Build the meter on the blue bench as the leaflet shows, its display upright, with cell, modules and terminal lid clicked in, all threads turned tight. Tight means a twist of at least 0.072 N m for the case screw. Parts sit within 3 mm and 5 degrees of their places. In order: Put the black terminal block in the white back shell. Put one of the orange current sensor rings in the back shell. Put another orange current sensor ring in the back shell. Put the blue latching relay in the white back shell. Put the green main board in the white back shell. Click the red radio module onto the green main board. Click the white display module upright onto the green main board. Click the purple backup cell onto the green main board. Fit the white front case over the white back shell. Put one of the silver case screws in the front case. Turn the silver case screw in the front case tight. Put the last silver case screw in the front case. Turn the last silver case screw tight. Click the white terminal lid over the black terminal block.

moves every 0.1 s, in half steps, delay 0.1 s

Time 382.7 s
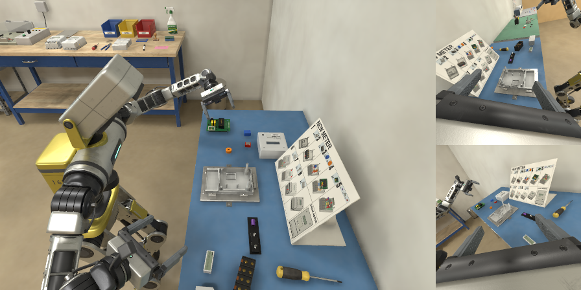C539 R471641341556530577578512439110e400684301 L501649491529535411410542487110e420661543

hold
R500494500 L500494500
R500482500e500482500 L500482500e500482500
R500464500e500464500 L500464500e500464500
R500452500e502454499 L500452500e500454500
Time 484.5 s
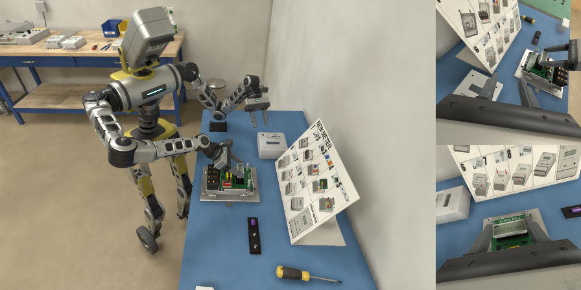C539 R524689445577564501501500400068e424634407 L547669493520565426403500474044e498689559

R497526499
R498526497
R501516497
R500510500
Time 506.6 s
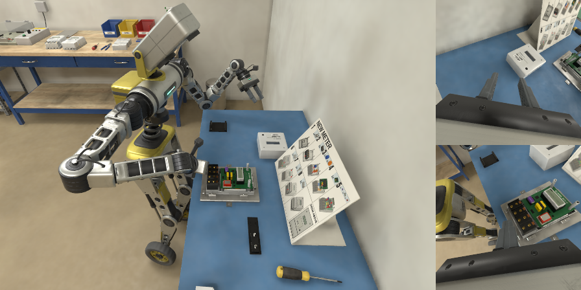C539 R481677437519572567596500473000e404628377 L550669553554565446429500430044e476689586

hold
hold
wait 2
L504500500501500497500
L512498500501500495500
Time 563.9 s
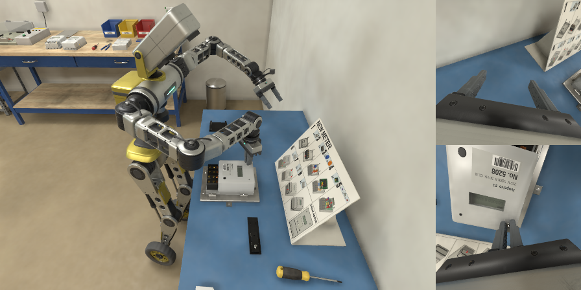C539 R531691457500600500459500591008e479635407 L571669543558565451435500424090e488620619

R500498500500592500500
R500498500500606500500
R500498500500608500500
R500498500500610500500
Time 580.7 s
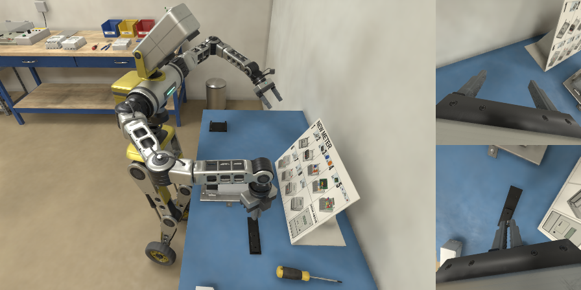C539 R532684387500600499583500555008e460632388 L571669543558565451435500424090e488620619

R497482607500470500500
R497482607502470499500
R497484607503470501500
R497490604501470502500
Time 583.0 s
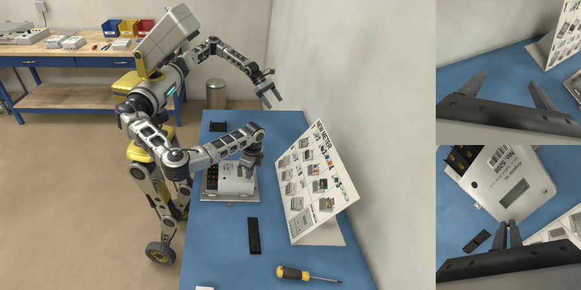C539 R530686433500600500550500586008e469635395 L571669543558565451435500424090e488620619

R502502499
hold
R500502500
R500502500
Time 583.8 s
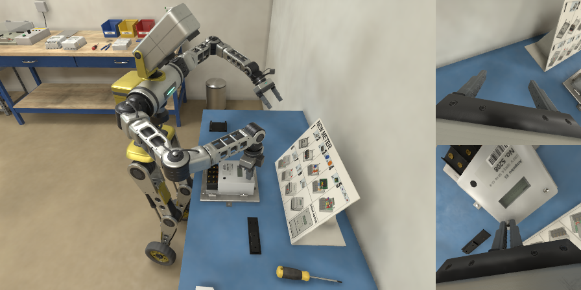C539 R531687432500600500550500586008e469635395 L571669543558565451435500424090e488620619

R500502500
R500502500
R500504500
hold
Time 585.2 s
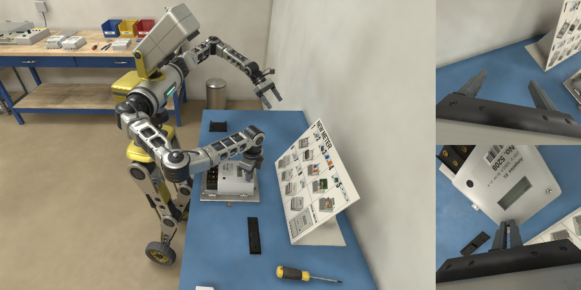C539 R530690432500600500550500586008e468637396 L571669543558565451435500424090e488620619

R500502500500528500500
R500502500500560500500
R500502500500590500500
R500502500500606500500
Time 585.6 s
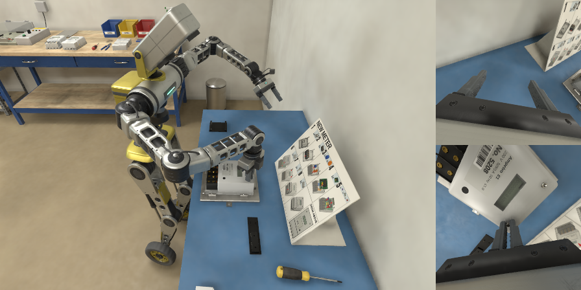C539 R530690432500600500568500573008e468637396 L571669543558565451435500424090e488620619

R500502500500608500500
R500502500500608500500
R500502500500608500500e500500500
R500502500500608500500
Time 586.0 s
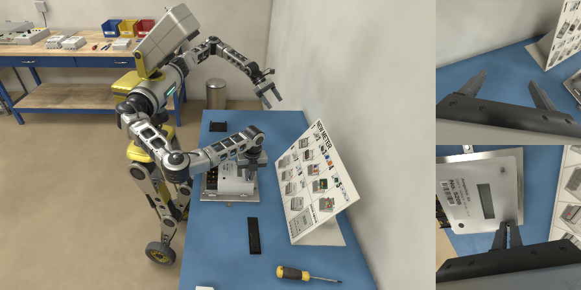C539 R530690432500600500600500503008e468638396 L571669543558565451435500424090e488620619

R500502500500608500500
R500502500500608500500
R500502500500608500500
R500502500500608500500
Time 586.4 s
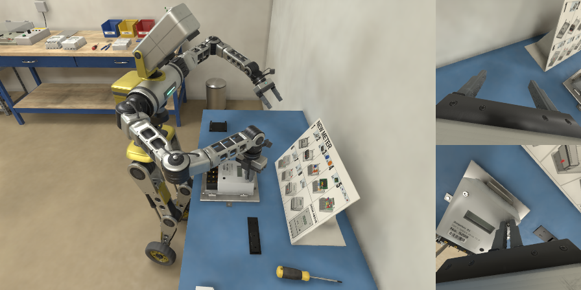C539 R530690432500600500572500431008e468639396 L571669543558565451435500424090e488620619

R500502500500606500500
R500502500500606500500
R500502500500608500500
R500502500500608500500
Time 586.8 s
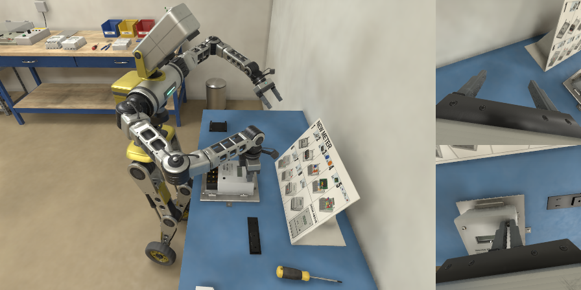C539 R530690432500600500502500400008e468641396 L571669543558565451435500424090e488620619

R500502500500608500500
R500502500500608500500
R500502500500608500500
R500502500500608500500
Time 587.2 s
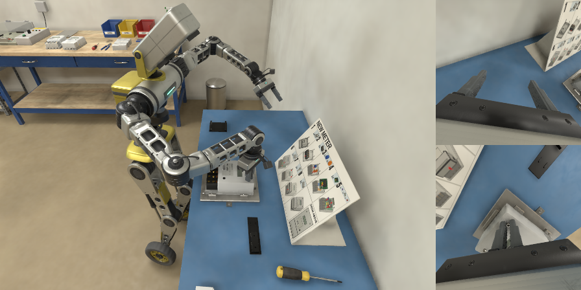C539 R530690432500600500430500429008e468642397 L571669543558565451435500424090e488620619

R500502500500608500500
R500502500500608500500
R500502500500608500500
R500502500500606500500
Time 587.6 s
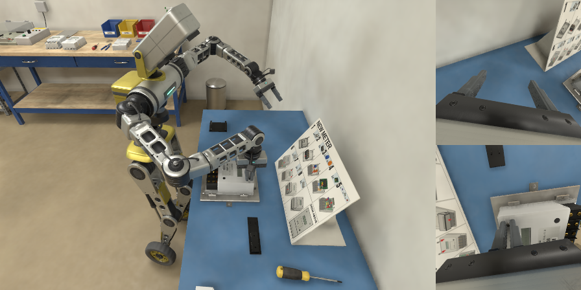C539 R530690432500600500400500501008e468644397 L571669543558565451435500424090e488620619

R500502500500600500500
R500502500500564500500
R500502500500524500500
hold
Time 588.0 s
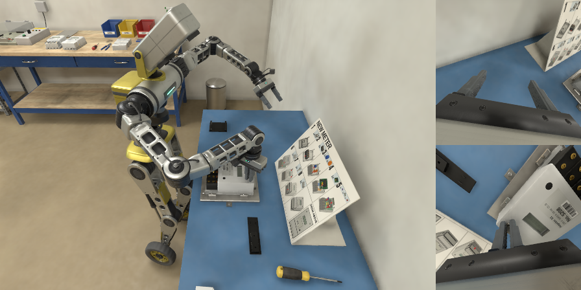C539 R530690432500600500422500562008e468646398 L571669543558565451435500424090e488620619

hold
R500500500500496500510
R500498500500494500507
R500498500500486500500
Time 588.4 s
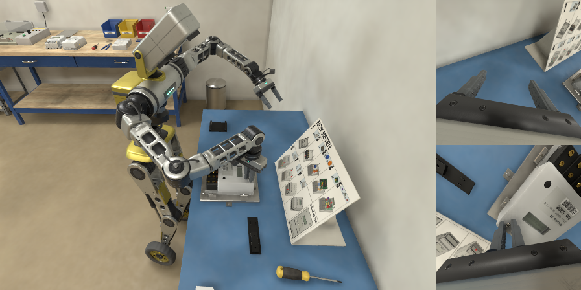C539 R530690432500600500422500562017e468646398 L571669543558565451435500424090e488620619

R500498500500472500500
R500498500500440500500
R500498500500410500500
R500500500500394500500
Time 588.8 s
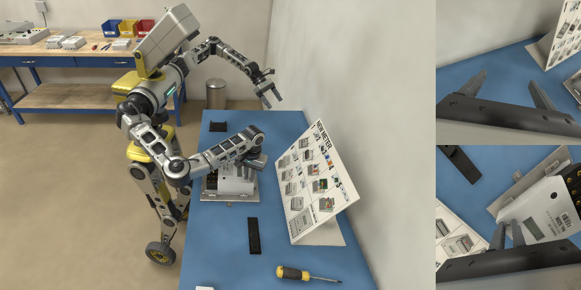C539 R530690432500600500406500534015e468646398 L571669543558565451435500424090e488620619

R500500500500392500500
R500500500500392500500
R500500500500392500500
R501500502500392500500
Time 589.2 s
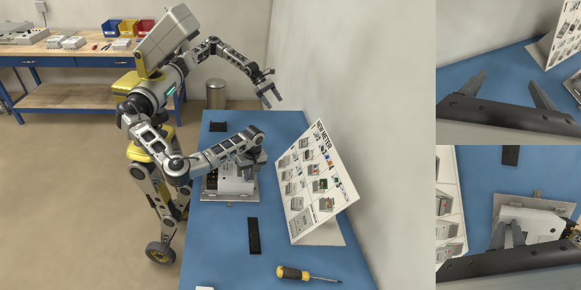C539 R530690432500600500410500457015e468644397 L571669543558565451435500424090e488620619

R500500500500392500500
R500500500500392500500
R500500500500392500500
R500500500500392500500
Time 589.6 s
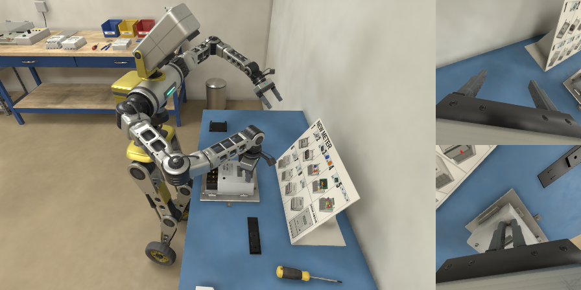C539 R530690433500600500468500405015e468642396 L571669543558565451435500424090e488620619

R500500500500392500500
R500500500500392500500
R500500500500392500500
R502498499500392500500
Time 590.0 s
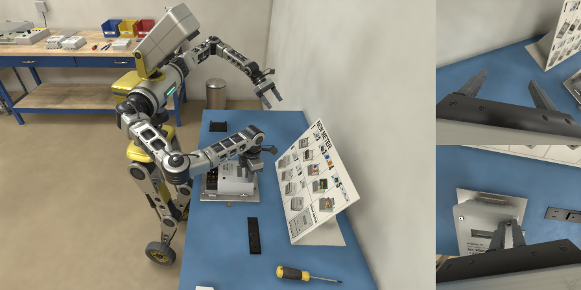C539 R530690433500600500545500411015e468640396 L571669543558565451435500424090e488620619

R500500500500392500500
R500500500500392500500
R500500500500392500500
R500500500500394500500
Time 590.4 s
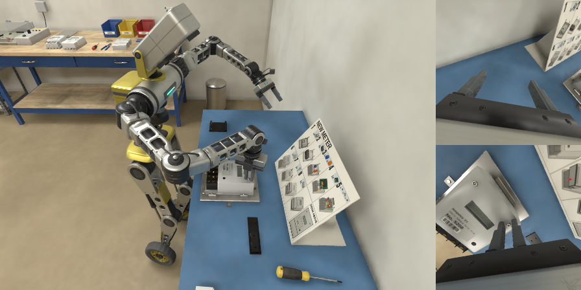C539 R530690433501600500595499470015e468639396 L571669543558565451435500424090e488620619

R500500500500394500500
R500500500500392500500
R500500500500392500500
R500500500498392501500
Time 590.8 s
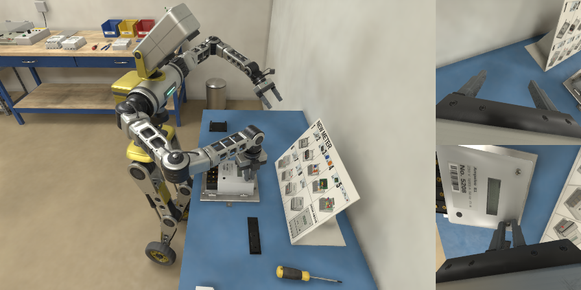C539 R530690433501600500589499547015e468638396 L571669543558565451435500424090e488620619

R500500500498392501500
R500500500500392500500
R500500500501392502500
R500500500500392500500
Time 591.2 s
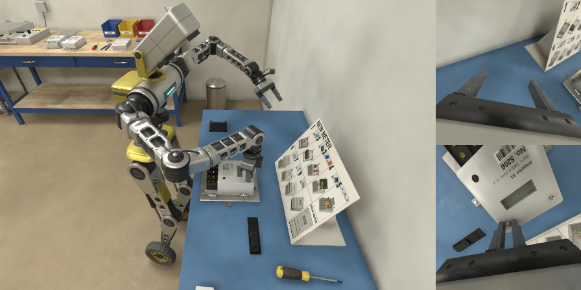C539 R530690432500600500529500596015e468636395 L571669543558565451435500424090e488620619

R500500500500398500500
R499500498500436500500
R500500500500476500500
hold
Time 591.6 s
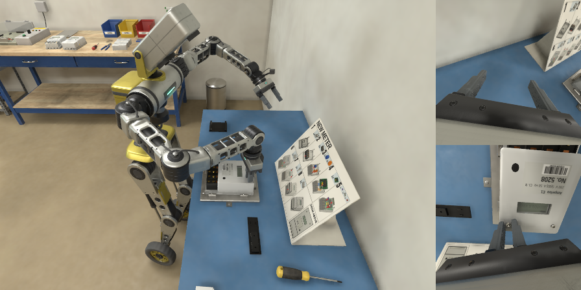C539 R530690432500600500471500596015e468636395 L571669543558565451435500424090e488620619

hold
R500500500500504500485
R500500500500506500500
R500500500500514500500
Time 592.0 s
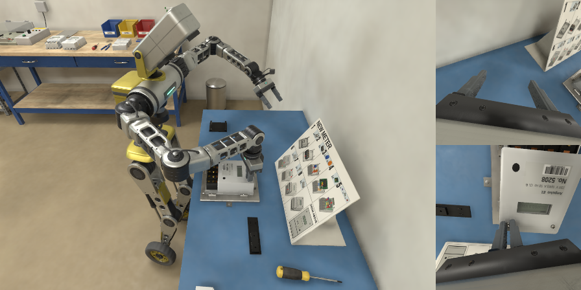C539 R530690432500600500472500596008e468636395 L571669543558565451435500424090e488620619

R500500500500528500500
R500500500500560500500
R500500500500590500500
R500500500500604500500
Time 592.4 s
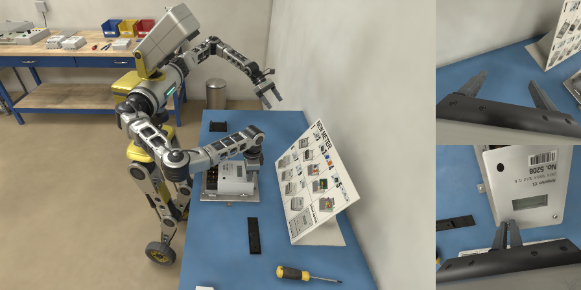C539 R530690432500600500504500600008e468636395 L571669543558565451435500424090e488620619

R500500500500608500500
R500500500500608500500
R500500500500608500500
R500500500500608500500e500498500
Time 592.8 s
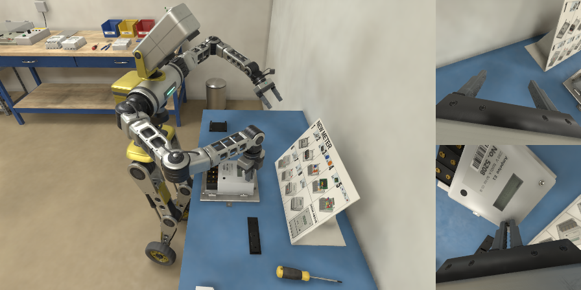C539 R530690432500600500574500567008e468637396 L571669543558565451435500424090e488620619

R500500500500608500500
R500500500500608500500
R500500500500608500500
R500500500500608500500
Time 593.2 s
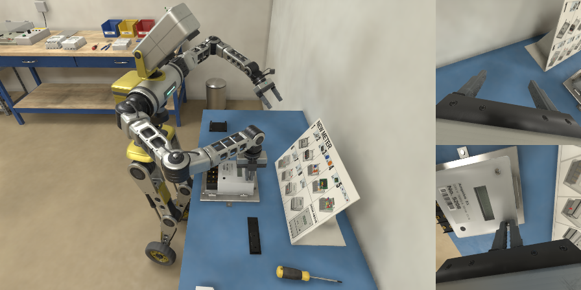C539 R530690432500600500600500494008e468637396 L571669543558565451435500424090e488619619

R500500500500608500500
R500500500500608500500
R500500500500608500500
R500500500500608500500
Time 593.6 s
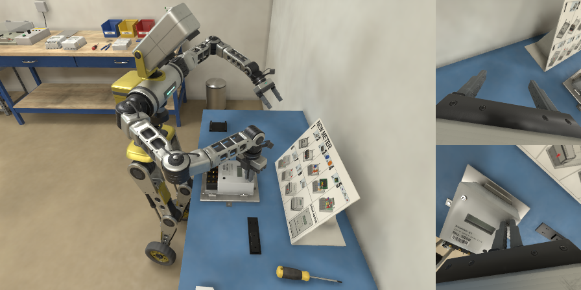C539 R530690432500600500566500425008e468639396 L571669543558565451435500424090e488619619

R500500500500608500500
R500500500500608500500
R500500500500608500500
R500500500500608500500
